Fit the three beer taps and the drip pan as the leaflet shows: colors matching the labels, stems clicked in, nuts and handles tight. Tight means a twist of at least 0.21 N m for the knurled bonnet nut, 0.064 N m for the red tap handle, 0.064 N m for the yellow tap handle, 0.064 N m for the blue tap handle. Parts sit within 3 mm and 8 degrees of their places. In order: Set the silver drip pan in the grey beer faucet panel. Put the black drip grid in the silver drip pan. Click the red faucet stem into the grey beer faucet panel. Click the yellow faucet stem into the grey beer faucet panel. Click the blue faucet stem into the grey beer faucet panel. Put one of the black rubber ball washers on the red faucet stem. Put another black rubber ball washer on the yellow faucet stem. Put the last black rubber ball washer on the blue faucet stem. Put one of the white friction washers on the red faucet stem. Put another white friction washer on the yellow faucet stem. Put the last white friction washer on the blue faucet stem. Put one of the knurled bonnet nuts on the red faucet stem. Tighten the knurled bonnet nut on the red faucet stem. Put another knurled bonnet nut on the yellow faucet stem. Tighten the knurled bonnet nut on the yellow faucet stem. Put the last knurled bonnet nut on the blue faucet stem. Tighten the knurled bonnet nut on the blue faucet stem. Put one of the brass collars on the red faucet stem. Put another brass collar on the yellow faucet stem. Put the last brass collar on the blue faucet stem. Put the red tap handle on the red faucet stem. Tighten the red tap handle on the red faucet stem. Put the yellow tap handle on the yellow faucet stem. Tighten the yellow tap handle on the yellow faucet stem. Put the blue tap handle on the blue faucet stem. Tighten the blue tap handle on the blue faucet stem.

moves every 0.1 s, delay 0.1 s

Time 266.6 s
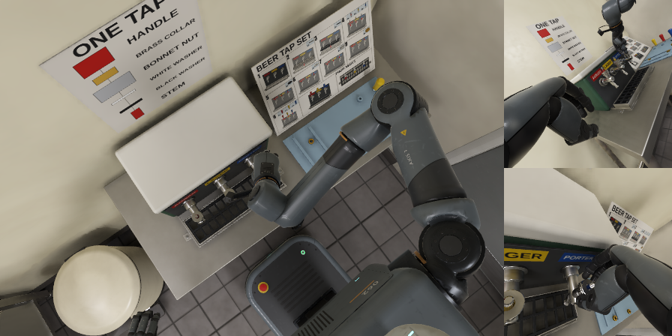C579 R508782302500600501499499600030t517522624i526569625m506567624r487542557e577693319 L435783198505585553494553416022t517473623i525434624m506434625r486434621e498724114

R500500499500444500500
R500500499500444500500t499500500e531472503
R500500499499443500500
R500499499499443499500t500502500m500501500r500499503
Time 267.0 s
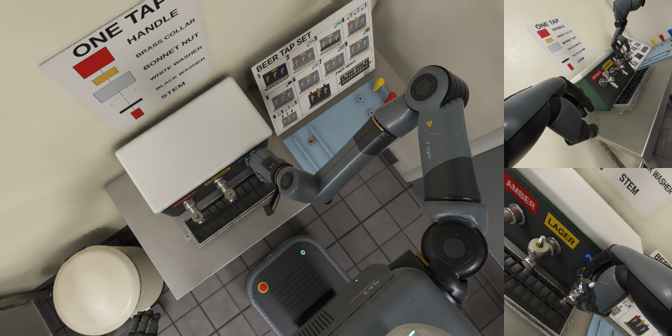C579 R508782302500600501426499567033t517520623i526571625m506569624r487542557e590681321 L436783199505585553494553415022t517473623i525434624m506434625r486434621e498724114

R500500500499444499500r500499505e509482499
R500501500499444500500m500501500r500499505
R500500500499444500500t500501500m500501500r500499505
R501500500499444499500e478497501
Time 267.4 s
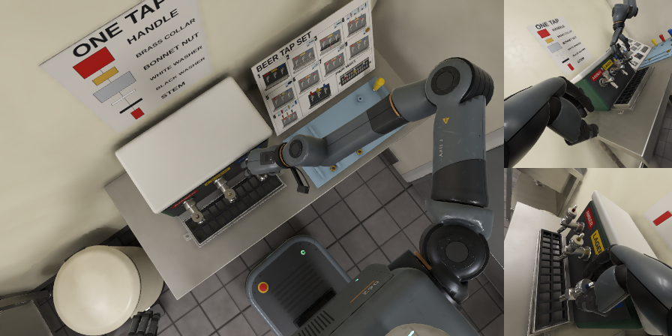C579 R508781301500600501401500489033t517521623i526571625m506570624r487541561e595674321 L436783198504585553494553416022t517473623i525434624m506434625r486434621e498724114

R500500500499444499500r500500503
R500500501500444499500
R500500500500444499500t500505500i499494500m500495500r500500502
R500500500500444499500t500510500
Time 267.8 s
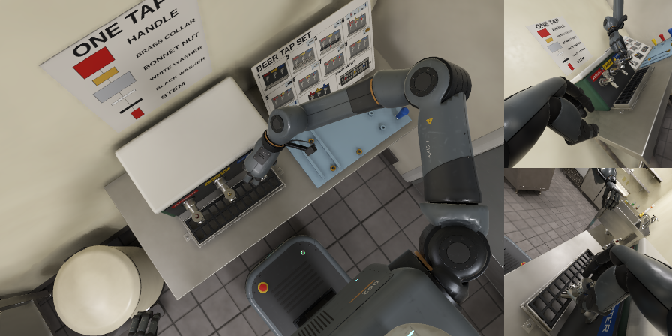C579 R508782301500600501442501419032t517522623i526571625m506571624r487540565e583674321 L436783199504585553494553415022t517473623i525434624m506434625r486434621e498724114

R499500500499450498500t500504500i499494500m500495500e455506491
R499499499499461498500t500498500i500499500m500498500
R499499499500482499500t500506498i500495498m500497498r500500499
R499500500500507500500t501515496i499492498m500495498r500500497
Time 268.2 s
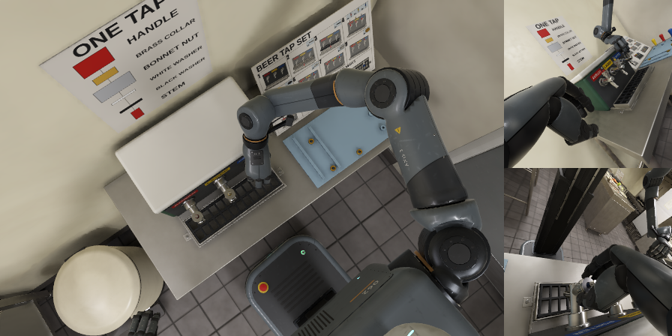C579 R508782301500600500510500401025t517525624i525567625m506566625r487540566e566676318 L435783199504585553494553415022t517473623i525434624m506434625r486434621e498724114

R500500500500528500500t501521494i499490497m500492497
R500499499500544501500i499490497r500500497
R499499499500553501500i499489497r500500497e543490508
R499499499500555501500r500500497
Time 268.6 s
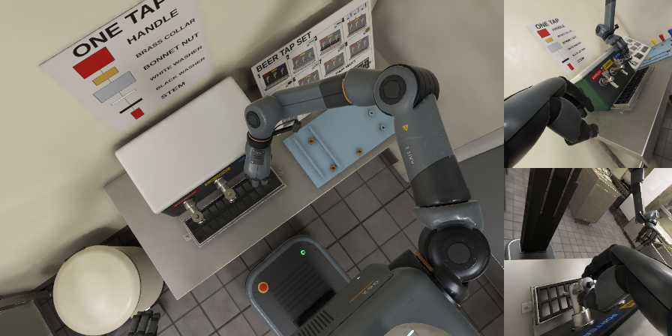C579 R508782301500600501475501403022t516526623i525566625m506565624r487540563e575676320 L436783199505585553494553415022t517473623i525434624m506434625r486434621e498724114

R498499500500555501500r500500497
R498499500500555501500
R498499500500556501500t504520494r500501497
R498499501500556501500
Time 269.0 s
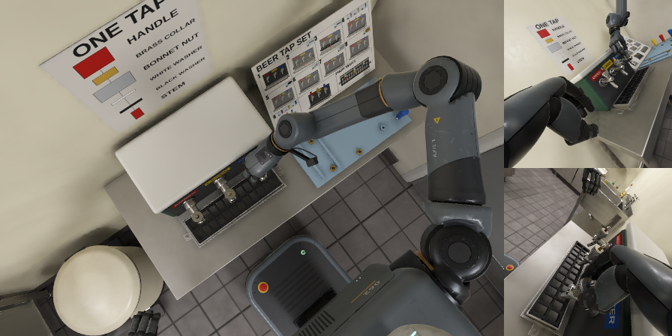C579 R508782301501600500412501453022t516526623i525565625m506564624r487540560e590673321 L436783199505585553494553416022t517473623i525434624m506434625r486434621e498723114

R498499501501555501500
R498499501501555501500r500501499
R498499501501555501500e487520501
R498499501501555501500
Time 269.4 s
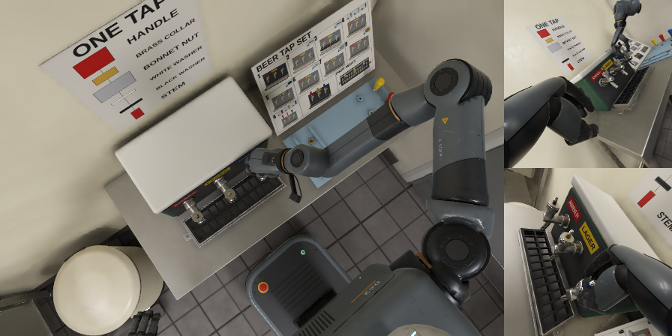C579 R508782301501600500406501535022t517526623i525565625m506564624r487541557e595677321 L436783198504585553494553415022t517473623i525434624m506434625r486434621e498723114

R498499501501555501500e470525499
R498499501501555500500r500501499
R499499502501555500500e465529493
R499499502501555500500
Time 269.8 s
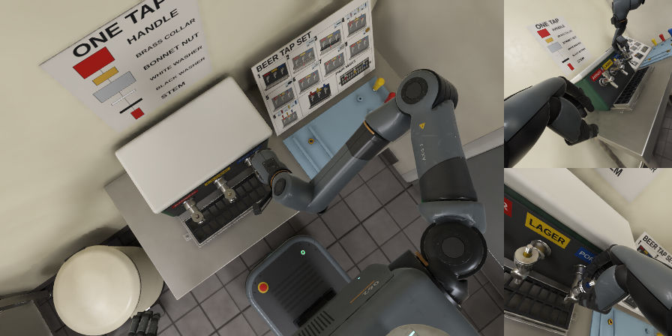C579 R508782301500600499463501593022t516526623i525565625m506564624r487542557e584688321 L436783198504585553494553415022t517473623i525434624m506434625r486434621e498724114

R499499501501549500500t501510498i500495499m500497499e472526489
R499499501501538500500t500501500i500501500m500501500r500499501
R499499501500525500500t500499500 L501500501
Rt501499500i500502500m500502500
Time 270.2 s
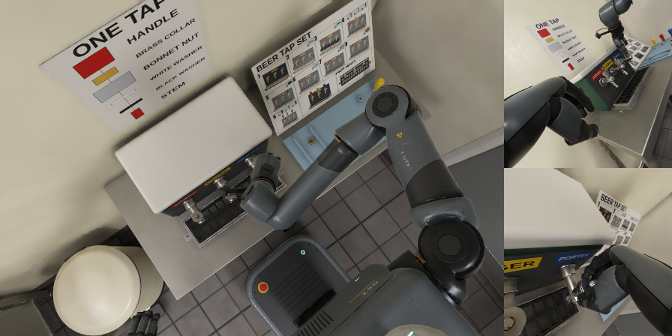C579 R508782302500600501533500594024t516525624i525566625m506565624r486543556e573699317 L435783198504585553494553415022t517473623i525434624m506434625r486434621e498724114

R499500501500502500500t501499500i500502500m500502500
Rt501498500i500503500m500503500
R499500500i500503500
R499500499t501499499
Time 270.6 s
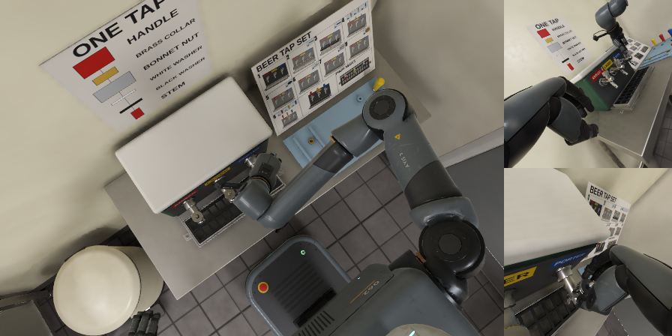C579 R509782302500600500542500591029t516522624i525568625m506567624r487542557e572700316 L436783198504585553494553415022t517473623i525434624m506434625r486434621e498724114

R499500499500498500500i500502500m500502500r500500501
R500500500500488500500t500501500r500499505
R500500500500476500500r500498506e508486506
R500500500500462500500r500499506
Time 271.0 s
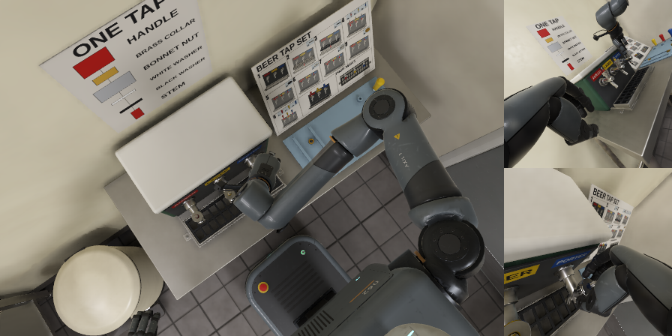C579 R508782302500600500535500594032t517521623i526571625m506570624r487541559e573700317 L435783199505585553494553415022t517473623i525434624m506434625r486434621e498724114

R500499500500451500500m500501500r500500505e523473510
R500500500500445499500
R500500500500444500500e533470507
R501500500500444500500
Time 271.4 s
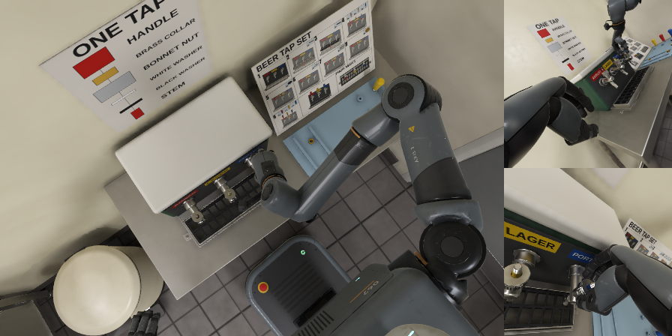C579 R508782302501600501468500595032t517522623i526571625m506571624r487540566e582689320 L436783199505585553494553416022t517473623i525434624m506434625r486434621e498724114

R501500500500444500500e531474502
R500500500499444500500
R500500500499444499500 L499500500
R500500501499444500500
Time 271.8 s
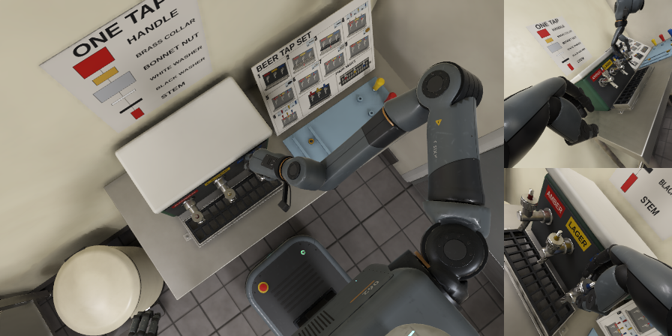C579 R508782301500600501408500540033t517522624i526571625m506571624r487541566e594678321 L436783199505585553494553416022t517473623i525434624m506434625r486434621e498724114

R500500501499445500500
R500499501499445499500
R500500500499444499500e472499501 L500500500
R500500501500444499500
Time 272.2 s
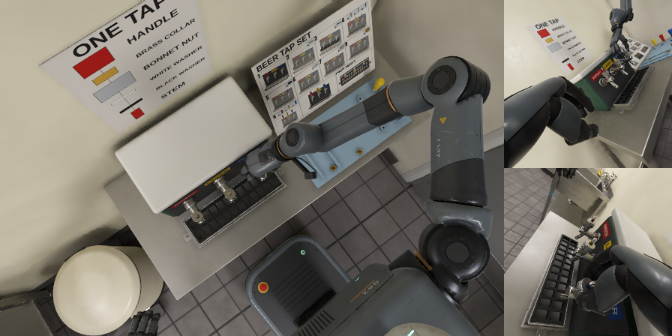C579 R508782301500600501409500458033t517522624i526571625m506571624r487541566e591672321 L436783198504585553494553415022t517473623i525434624m506434625r486434621e498724114

R501500500500445499500t500503500i500496500m500498501
R499499500499445499500t500505500i499494500m500492501
R499500500499446498500t500505500i499494500m500495500
R499500500500456498500t500499500i499494500m500494500
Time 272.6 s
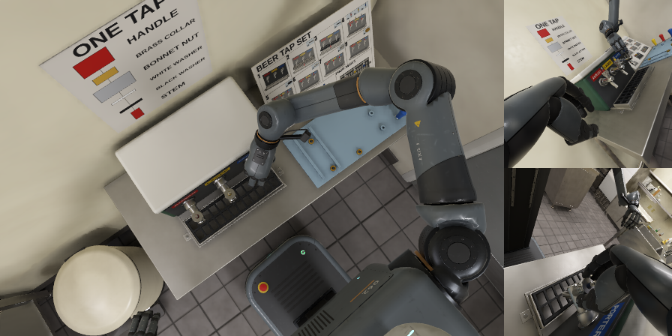C579 R508782301499600501470500405028t517524624i525568625m506568625r487541566e576675321 L436783199504585553494553415022t517473623i525434624m506434625r486434621e498724114

R499499500500471499500t500504499i500497499m500498499
R499500500500495500500t500512497i500494498m500495498r500500498
R499500500500518500500t501520495i499491497m500492496r500500497
R499499500500537500500t501521494i499490497m500492496
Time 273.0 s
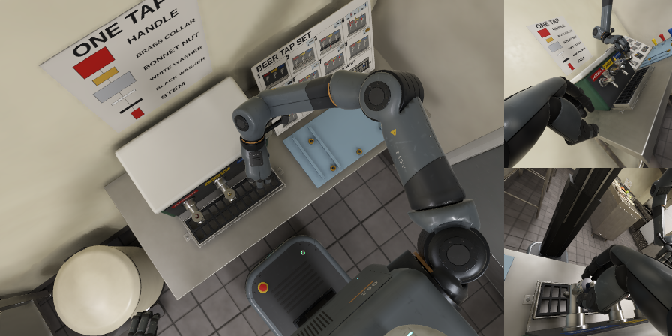C579 R508782301500600500511500401024t517525623i525566625m506565625r487541566e566677318 L435783198505585553494553415022t517473623i525434624m506434625r486434621e498724114

R499499500500550501500i499490497m500491496r500500497e539492508 Le500499500
R498499500500555501500m500491497r500500497
R498499500500555501500t503519495
R498499500500555501500r500500497
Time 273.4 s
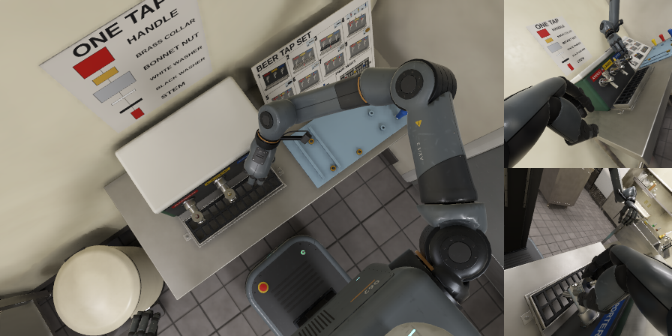C579 R508782301501600500447501415022t516526623i525565625m506565624r487541562e581674321 L436783199504585553494553415022t517473623i525434624m506434625r486434621e498724114

R498499500500555501500
R498499501500556501500
R498499501501555501500t503520494r500501498
R498499501501555501500
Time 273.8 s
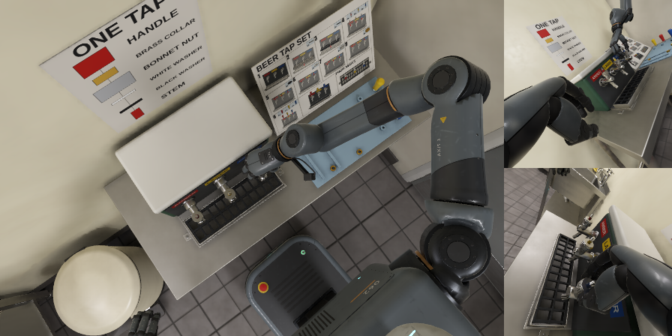C579 R508782301501600499401501484022t516526623i525565625m506564625r487541559e594673321 L436783199505585553494553415022t517473623i525434624m506434625r486434621e498724114

R498499501501555501500e493519501
R498499501501555501500r500501499
R498499501501555501500e474524500
R499499501501555500500
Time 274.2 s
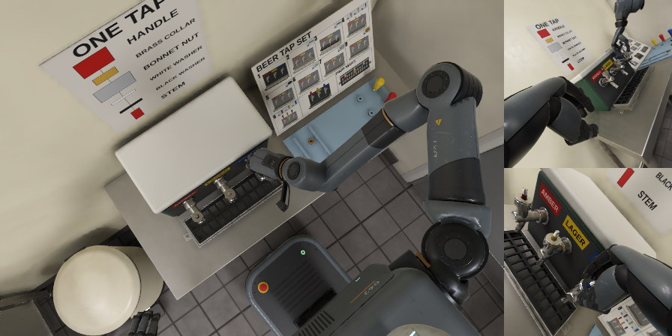C579 R508782301500600499422501562022t516526623i525565625m506564625r487542557e592681321 L436783198504585553494553415022t517473623i525434624m506434625r486434621e498724114

R499499502501555500500e466527495
R499499502501555500500
R500499501501554500500t502516496i499493498m500494498e469529489
R500499501501544500500t501505499i500498499m500498499 L501500501
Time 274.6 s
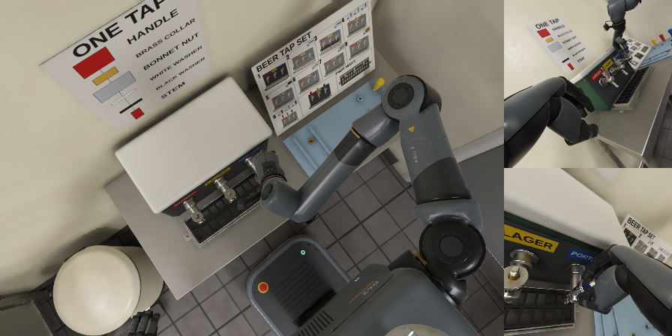C579 R508782302500600499493501600022t517526623i525565625m506564625r486542557e579693319 L435783198504585553494553415022t517473623i525434624m506434625r486434621e498724114

R500499501501531499500t500499500i500501500m500501500
R500499501500517499500t500499500i500501500m500501500
Rt500499500i500502500m500502500
Rt501499500i500503500m500503500
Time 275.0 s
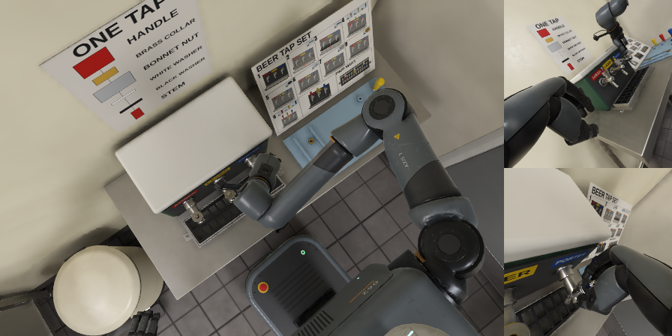C579 R508782302500600500542500591026t516523624i525566625m506565625r486542557e572700316 L435783198504585553494553415022t517473623i525434624m506434625r486434621e498724114

R499500500t501498500i500504500m500504500
R498500499
R499500499500493500500
R500500500500482500500t500501500i500501500m500502500r500499504e505488505 L500499499
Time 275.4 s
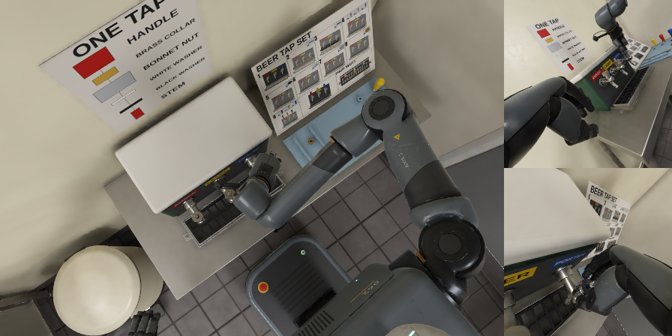C579 R508782302501600500542500591032t517521624i526570625m506569625r486542557e572701316 L436783199505585553494553415022t517473623i525434624m506434625r486434621e498724114

R500500501500469500500i500501500r500499505 L500499499
R500500500500456500500r500499505e520476510
R501500499500447500500r500499505
R500499500500444500500t500501500r500499504e534469509
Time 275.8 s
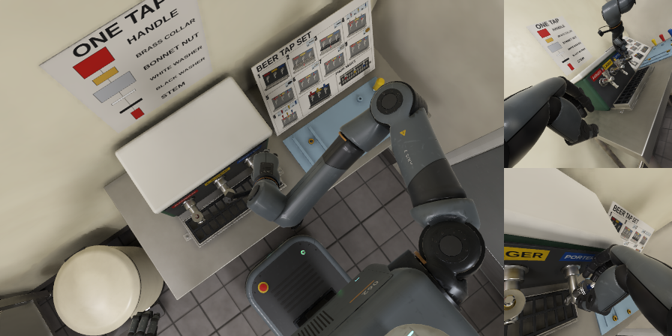C579 R508782302501600500499500600033t517522624i526571625m506571625r487541561e577694319 L435783198505585553494553416022t517473623i525434624m506434625r486434621e498724114

R500500500500444500500
R500500500500444500500e532472503
R501500500499444500500
R500500500499444500500e520478499
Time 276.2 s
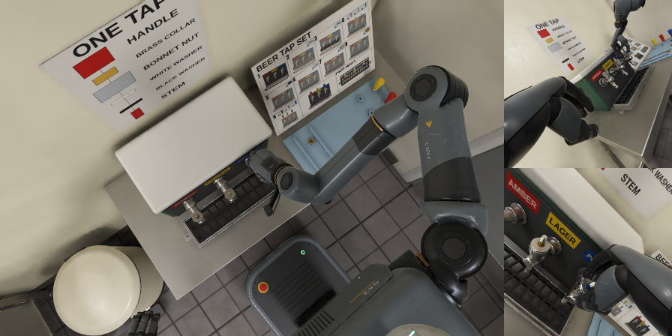C579 R508782301501600501425500566032t517522624i526571625m506570625r487540565e590681321 L436783198505585553494553416022t517473623i525434624m506434625r486434621e498724114

R500500500499444500500 Le502500503
R501500501499445499500
R501501501499445499500
R500500500499444499500
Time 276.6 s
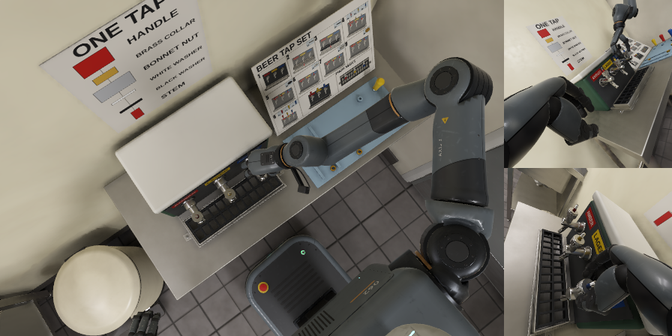C579 R508782301500600501401501489033t517522624i526571625m506571625r487540565e594673321 L436783198505585553494553416022t517473623i525434624m506434625r486434621e499725114

R500500500499444499500t500506500i500495500m500494500r500500501
R499499501499444499500
R499499501499451499500t500502500i500495500m500494500r500500501
R499499500500462499500t500499500i500499500
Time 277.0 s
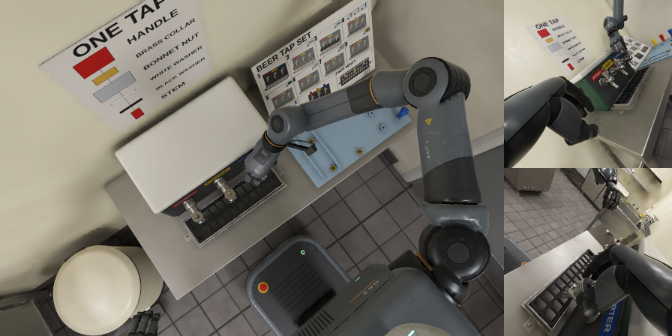C579 R508782301500600501442501418026t517525624i525568625m506567625r487540566e583674321 L436783198504585553494553415022t517473623i525434624m506434625r486434621e499724114

Rt501513496i499494498m500494497r500500499
R500500500500507500500t502527491i499488496m500490495r500500497
R500500500499529500500t503536485i499483494m500486493
R500499500499545501500t504534487r500500497 L502499501
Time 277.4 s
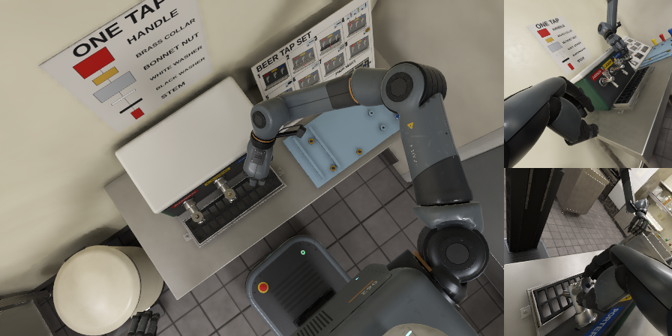C579 R508782301500600501466501406022t517526623i525566624m506564624r487540565e577675321 L435783198505585553494553415022t517473623i525434624m506434625r486434621e499724114

R499499499500553501500t505534487i499483495m500486494r500500497 L501500500
R498499499500555501500
R498499499500556501500r500500497
R498499500500556501500
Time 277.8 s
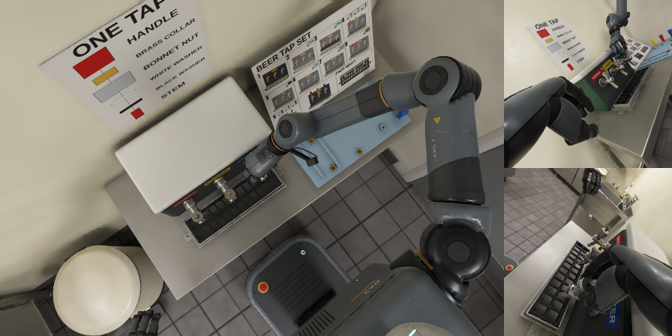C579 R508782301500600500412500453021t516527623i525566624m506564624r487540561e591673321 L436783199504585553494553415022t517473623i525434624m506434625r486434621e499724114

R498499500500555501500t506534486r500501497
R498499501500555501500e498514501
R498499501501556501500
R498499501501556500500r500501498e475524500
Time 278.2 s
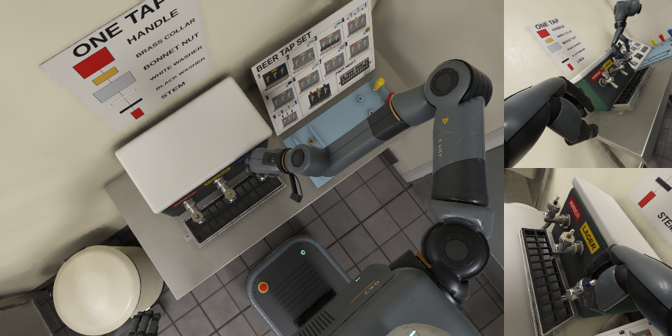C579 R508782301500600499406500534021t516527623i525565625m506564624r487541558e595677321 L436783198504585553494553415022t517473623i525434624m506434625r486434621e499724114

R498499501501556500500e469525499
R498499501501556501500e465527496
R498499501501549500500
R499499502501538500500 L500500501
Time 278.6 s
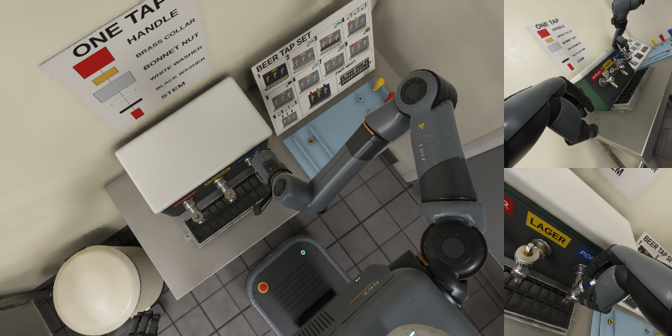C579 R508782301500600500463500593021t515527623i525565625m506564624r487542556e583688321 L436783198504585553494553415022t517473623i525434624m506434625r486434621e499724114

R500499502501531500500e481515494
R500499502501529500500t510534486m500485493r500501500
R500499502500529500500
R501499502500529500500
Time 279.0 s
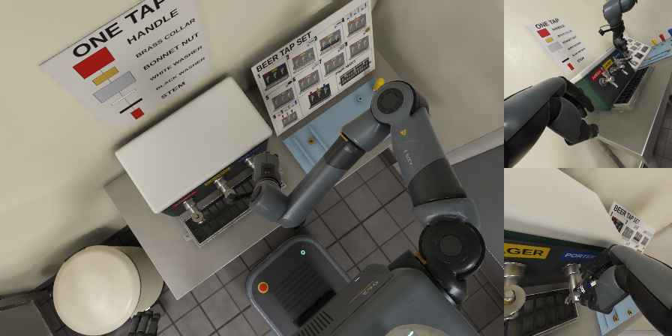C579 R508782301500600500512500599021t512527623i525565624m506564624r486542556e575696318 L435783198504585553494553415022t517473623i525434624m506434625r486434621e499724114

R501499501500522500500
R501499501500511500500t513534486
hold
L501499500
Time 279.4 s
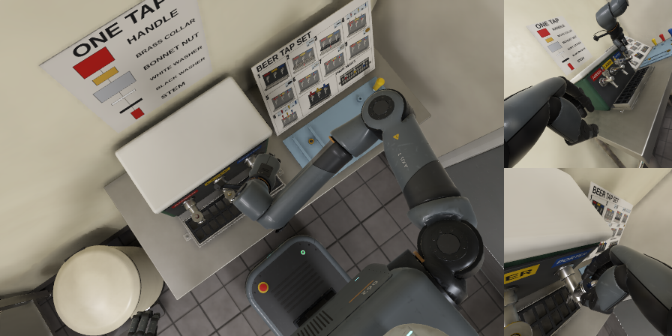C579 R508782302500600500541500591021t511527623i525564624m506565624r486543556e572701316 L435783198505585553494553415022t517473623i525434624m506434625r486434621e499724114

Rt515535486m500484493
Rt508518495i499492497m500492497
Rt499500500i500499500m500499500
R501499501t499499500i500501500m500501500
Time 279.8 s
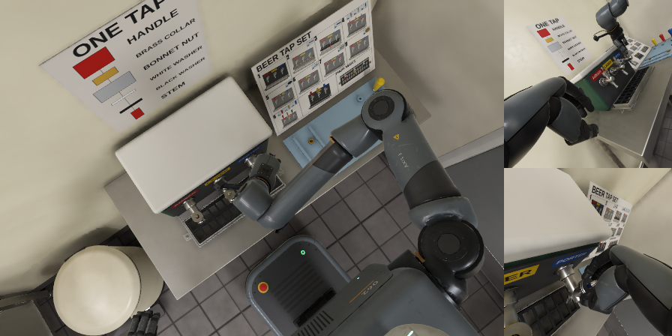C579 R508782302500600500541500591021t512527623i525565624m506565624r486543556e572701316 L435783199505585553494553415022t517473623i525434624m506434625r486434621e499724114

Rt500499500i500502500m500502500
Rt501500500i500502500m500503500 L501500499
Rt501499499i500503500m500503500 L500500499
R499500500t503497500i500504500m500504500r500499504
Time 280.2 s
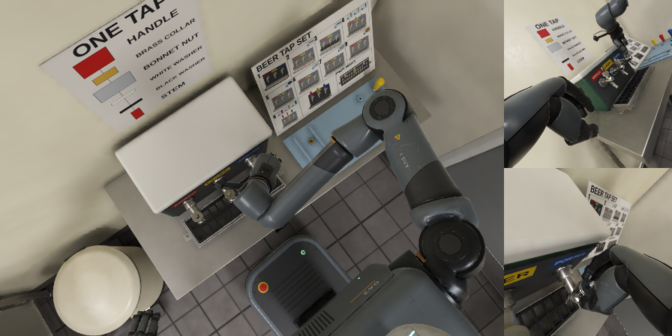C579 R509782302500600500542500591027t511523623i525567625m506567625r486543556e572701316 L436783199505585553494553415022t517473623i525434624m506434625r486434621e499724115

Rt505498500r500497506
Rt505499500r500497507
Rt503501500i500501500r500499505
R500495499r500500504e498495501
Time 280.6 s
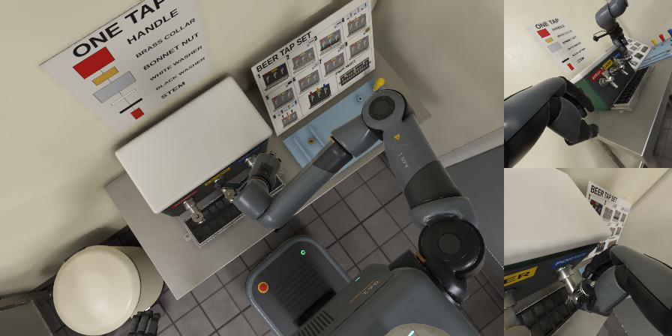C579 R508782302500600500542500591033t515521623i526570625m506571625r487540562e572701316 L435783198505585553494553415022t517473623i525434624m506434625r486434621e499724114

R500486499e500491503
R501478500r500500502e502488504
R502472501
R505472502500496500500
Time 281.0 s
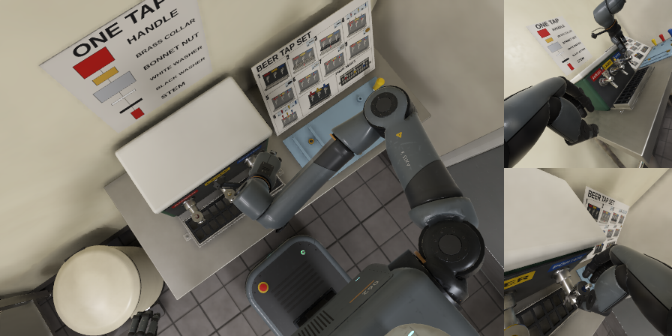C579 R508777302500600500542500591032t516522623i526571625m506571625r487540566e573697317 L435783198505585553494553415022t517473623i525434624m506434625r486434621e499724114

R510479503500490499500
R514483504500485499500
R517485504500483500500
R520486505500482500500
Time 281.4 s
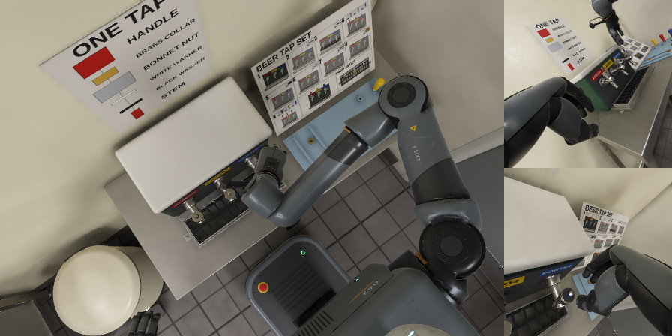C579 R512767303500600500529500596032t516522623i526571625m506571625r487540567e579690320 L435783198505585553494553415022t517473623i525434624m506434625r486434621e499724114

R519486505500483500500
R515488504500486500500e526481501
R509492502500490500500
R505495501500494499500
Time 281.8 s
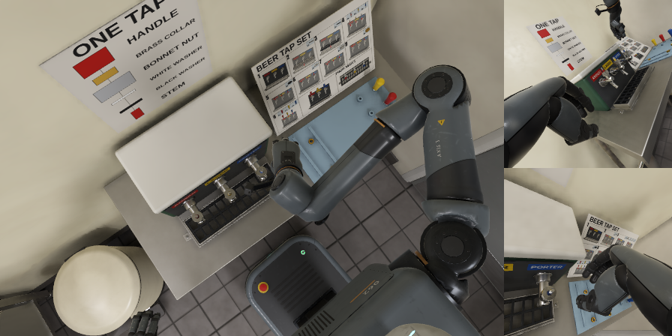C579 R520761305500600500505500600032t516522623i526571625m506571625r487540567e593682321 L436783198505585553494553416022t517473623i525434624m506434625r486434621e499724114

hold
R500500500500500500500
hold
R501500500
